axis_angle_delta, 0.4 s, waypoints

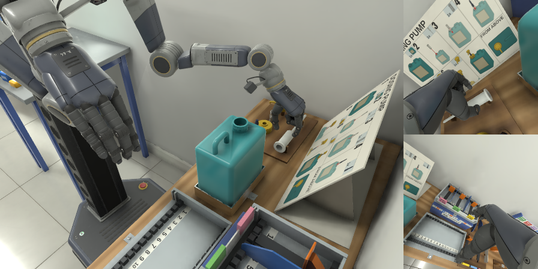R 517 -152 397, 0 0 -100, 100 0 0, 96, tips 15 -12 123, 21 106 124, 4 106 125, -13 107 122, -28 104 102. L 573 365 86, 0 0 -100, -100 -8 0, 27, tips 15 -17 124, 15 -76 126, 6 -43 74, -10 -40 66, -21 -39 59. Base. Camera 878 -307 694, -53 53 -66, 74 67 -5

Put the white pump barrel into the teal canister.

right position: 0.0 0.0 0.0; thumb: 0.0 0.0 0.0
left position: -0.1 0.0 -4.5; rotation: -0.39 -0.82 0.41 0.1; gripper: 2.7; thumb: 0.0 0.0 0.0; index: 0.0 0.1 0.0; middle: 0.0 0.0 -0.1; ring: 0.0 0.0 0.0; little: 0.0 0.0 0.0
base: 0.0 0.0 0.0
